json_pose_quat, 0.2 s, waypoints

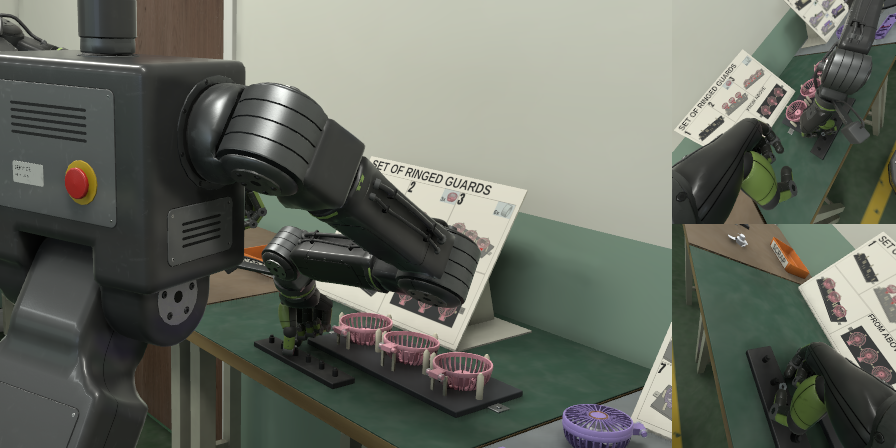R 457 37 4, 0 -1 -100, 94 35 0, 10, tips 19 29 105, 17 65 108, 6 44 75, -10 40 66, -21 39 60. L 434 156 194, -1 0 -100, -67 75 0, 11, tips 17 -29 107, 17 -65 108, 7 -44 74, -10 -41 66, -21 -39 60. Base. Camera -744 -795 555, 82 52 -22, 54 -84 3
{"right": {"position": [0.457, 0.037, 0.004], "rotation": [0.004, 0.571, 0.821, -0.005], "gripper": 0.010, "thumb": [0.019, 0.029, 0.105], "index": [0.017, 0.065, 0.108], "middle": [0.006, 0.044, 0.075], "ring": [-0.010, 0.040, 0.066], "little": [-0.021, 0.039, 0.060]}, "left": {"position": [0.434, 0.156, 0.194], "rotation": [0.005, 0.357, -0.934, 0.001], "gripper": 0.011, "thumb": [0.017, -0.029, 0.107], "index": [0.017, -0.065, 0.108], "middle": [0.007, -0.044, 0.074], "ring": [-0.010, -0.041, 0.066], "little": [-0.021, -0.039, 0.060]}, "base": [0.000, 0.000, 0.000]}

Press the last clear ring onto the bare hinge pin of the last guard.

{"right": {"position": [0.456, 0.036, 0.003], "rotation": [0.004, 0.571, 0.821, -0.006], "gripper": 0.012, "thumb": [0.014, 0.027, 0.108], "index": [0.018, 0.066, 0.107], "middle": [0.007, 0.044, 0.074]}, "left": {"position": [0.435, 0.155, 0.193], "index": [0.018, -0.065, 0.107], "middle": [0.007, -0.043, 0.073]}}
